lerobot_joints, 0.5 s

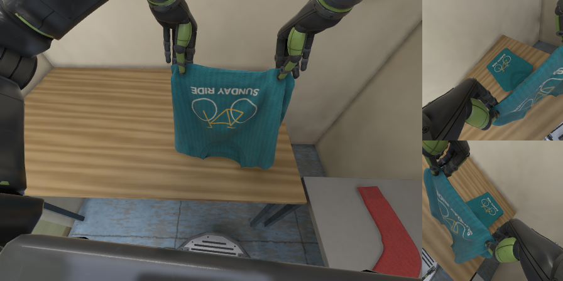R joints 124 39 -98 103 -79 82 -133, 451 -124 397, -23 -9 -97, 93 28 -25, 0, tips 26 50 120, 18 63 126, 5 51 124, -12 50 122, -27 52 109. L joints 101 32 -70 98 83 -103 57, 472 105 391, -26 4 -97, -96 12 26, 2, tips 13 -32 123, 21 -48 125, 3 -49 126, -13 -48 122, -28 -49 110. Torso joints 469. Base. Head 6 54. Camera 96 7 627, 58 6 -82, 10 -100 0
{"right_j1.pos": 123.7, "right_j2.pos": 38.8, "right_j3.pos": -98.2, "right_j4.pos": 103.2, "right_j5.pos": -79.1, "right_j6.pos": 82.3, "right_j7.pos": -132.6, "right_grip.pos": 0, "right_thumb_x.pos": 26.2, "right_thumb_y.pos": 49.5, "right_thumb_z.pos": 119.9, "right_index_x.pos": 18.0, "right_index_y.pos": 63.1, "right_index_z.pos": 126.5, "right_middle_x.pos": 5.1, "right_middle_y.pos": 51.1, "right_middle_z.pos": 123.9, "right_ring_x.pos": -12.3, "right_ring_y.pos": 50.1, "right_ring_z.pos": 121.9, "right_little_x.pos": -27.5, "right_little_y.pos": 52.3, "right_little_z.pos": 109.1, "left_j1.pos": 101.0, "left_j2.pos": 31.6, "left_j3.pos": -70.3, "left_j4.pos": 98.1, "left_j5.pos": 83.2, "left_j6.pos": -103.1, "left_j7.pos": 57.2, "left_grip.pos": 2, "left_thumb_x.pos": 13.1, "left_thumb_y.pos": -31.7, "left_thumb_z.pos": 123.3, "left_index_x.pos": 21.3, "left_index_y.pos": -47.9, "left_index_z.pos": 124.9, "left_middle_x.pos": 3.1, "left_middle_y.pos": -49.1, "left_middle_z.pos": 126.3, "left_ring_x.pos": -13.0, "left_ring_y.pos": -48.0, "left_ring_z.pos": 121.7, "left_little_x.pos": -28.0, "left_little_y.pos": -48.6, "left_little_z.pos": 109.6, "t1.pos": 469.0, "forward.pos": 0.0, "left.pos": 0.0, "turn_left.pos": 0.0, "pan.pos": 5.6, "tilt.pos": 54.4}

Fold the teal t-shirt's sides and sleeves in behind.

{"right_j1.pos": 121.7, "right_j2.pos": 37.8, "right_j3.pos": -97.7, "right_j4.pos": 98.9, "right_j5.pos": -72.5, "right_j6.pos": 86.9, "right_j7.pos": -143.0, "right_grip.pos": 0, "right_thumb_x.pos": 21.3, "right_thumb_y.pos": 77.7, "right_thumb_z.pos": 101.3, "right_index_x.pos": 19.7, "right_index_y.pos": 34.0, "right_index_z.pos": 113.9, "right_middle_x.pos": 4.5, "right_middle_y.pos": 42.8, "right_middle_z.pos": 119.3, "right_ring_x.pos": -12.3, "right_ring_y.pos": 50.0, "right_ring_z.pos": 121.9, "right_little_x.pos": -27.4, "right_little_y.pos": 52.3, "right_little_z.pos": 109.1, "left_j1.pos": 104.2, "left_j2.pos": 29.9, "left_j3.pos": -75.9, "left_j4.pos": 94.8, "left_j5.pos": 91.6, "left_j6.pos": -103.7, "left_j7.pos": 59.2, "left_grip.pos": 0, "left_thumb_x.pos": 20.6, "left_thumb_y.pos": -72.7, "left_thumb_z.pos": 102.3, "left_index_x.pos": 17.6, "left_index_y.pos": -24.5, "left_index_z.pos": 111.7, "left_middle_x.pos": 5.1, "left_middle_y.pos": -34.4, "left_middle_z.pos": 118.2, "left_ring_x.pos": -12.7, "left_ring_y.pos": -46.7, "left_ring_z.pos": 121.1, "left_little_x.pos": -27.9, "left_little_y.pos": -48.6, "left_little_z.pos": 109.6, "t1.pos": 468.5, "forward.pos": 0.0, "left.pos": 0.0, "turn_left.pos": 0.0, "pan.pos": 5.6, "tilt.pos": 54.4}
